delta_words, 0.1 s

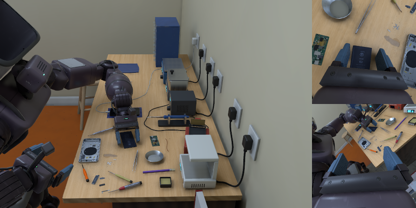R -280 538 665, 32 25 91, 84 38 -40, 94. L -105 722 1028, 18 70 -69, -97 0 -26, 68. Camera 744, 1 47 88, 100 -1 0

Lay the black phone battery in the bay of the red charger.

R up 1 L right 0 tipaway 0 close 40
